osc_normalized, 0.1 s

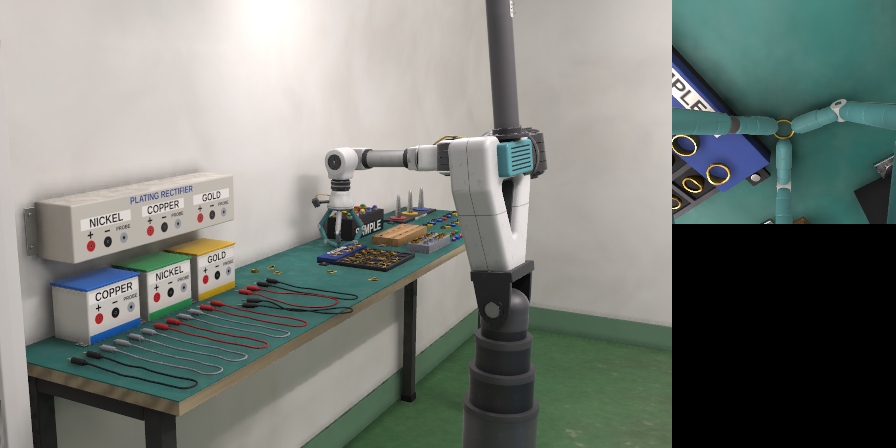R 701 -418 -20, 1 0 -100, 47 -88 0, 15, tips 0 -13 166, 13 7 167, -12 7 167. Base. Camera -594 1526 542, 55 -81 -19, -83 -56 0

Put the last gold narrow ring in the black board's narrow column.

[0.000, 0.000, 0.000, 0.000, 0.000, 0.000, 1.00, 0.000, 0.000, 0.000, 0.000, 0.000, 0.000, 0.000, 0.000, 0.000, 0.000, 0.000, 0.000]
